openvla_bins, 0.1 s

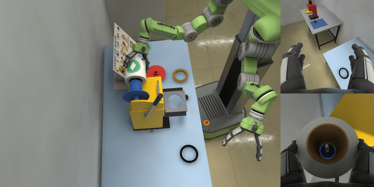R -28 -154 1542, -28 93 23, 91 18 38, 117, tips 19 -66 146, 18 67 145, -18 65 147, -18 -63 147. L 441 245 1129, -32 93 19, -89 -36 27, 126, tips 18 74 147, 18 -74 147, -18 -74 147, -18 74 147. Base. Camera 1667, -7 -48 -87

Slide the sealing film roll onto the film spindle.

128 130 127 128 129 129 205 128 128 128 128 128 128 128 128 128 128 128 128 128 128 128 128 128 128 255 128 128 128 128 128 128 128 128 128 128 128 128 128 128 128
